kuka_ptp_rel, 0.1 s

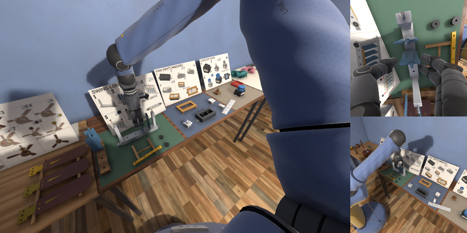R joints 127 8 -125 109 -51 25 0, 679 77 122, 2 1 -100, -99 -15 -2, 56, tips 0 -40 176, 15 39 178, -15 38 178. Torso joints 566. Base. Camera 138 -22 589, 73 -17 -66, -23 -97 0

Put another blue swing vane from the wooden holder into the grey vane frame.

PTP_REL {A1 0.70, A2 0.24, A3 0.46, A4 -0.09, A5 -0.47, A6 0.89, A7 -0.18}
GRIP(62.3)
